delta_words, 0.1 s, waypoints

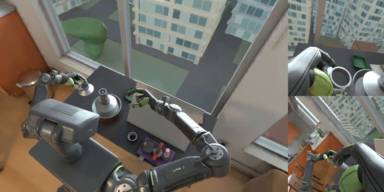R -61 761 533, -98 16 -10, -11 -4 99, 50, tips 15 14 124, 24 80 125, 6 79 125, -10 40 66, -21 39 60. L -377 925 755, 74 62 -27, -34 0 -94, 32, tips 15 -13 125, 15 -76 125, 6 -45 63, -10 -43 56, -22 -42 51. Base. Camera 1111, 1 81 59, 100 -1 0

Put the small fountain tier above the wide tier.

R right 0 open 1t500500500m500500500r500499499l499500499 L right 37 up 61 near 24 cw 6 close 15t501487499i501513498m500500500r500500500l501500500 B501500501
